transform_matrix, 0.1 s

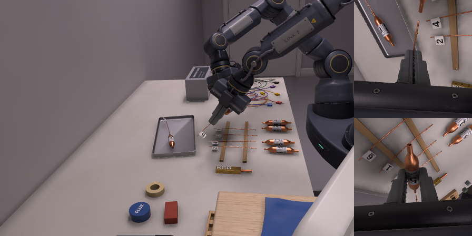R 483 32 102, -14 52 -84, -73 52 44, 18. L 541 132 102, 55 -11 -83, -72 45 -53, 1. Camera 576 1041 517, 8 -91 -40, -99 -5 -9
right matrix: -0.665 -0.733 -0.141 0.483 -0.682 0.519 0.516 0.032 -0.305 0.439 -0.845 0.102; gripper: 0.018
left matrix: -0.431 -0.717 0.548 0.541 -0.887 0.449 -0.110 0.132 -0.167 -0.534 -0.829 0.102; gripper: 0.001

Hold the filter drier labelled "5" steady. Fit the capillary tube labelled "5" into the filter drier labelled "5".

right matrix: -0.665 -0.733 -0.143 0.483 -0.683 0.519 0.515 0.032 -0.303 0.439 -0.846 0.102; gripper: 0.000
left matrix: -0.432 -0.717 0.547 0.538 -0.886 0.450 -0.110 0.127 -0.167 -0.532 -0.830 0.101; gripper: 0.000
